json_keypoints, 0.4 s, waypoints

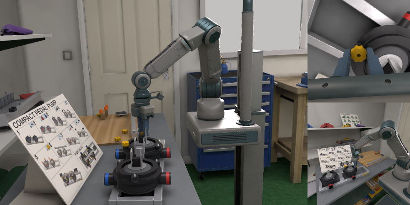R 422 329 976, 0 0 -100, -50 86 0, 29. Base. Camera 433 1627 1399, -4 -97 -22, -100 6 -4
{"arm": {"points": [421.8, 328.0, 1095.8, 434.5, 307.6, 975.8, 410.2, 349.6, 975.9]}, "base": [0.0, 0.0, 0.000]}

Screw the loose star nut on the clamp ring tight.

{"arm": {"points": [420.3, 327.3, 1095.7, 434.6, 301.9, 975.7, 405.2, 352.6, 975.7]}, "base": [-0.1, 0.0, 0.001]}
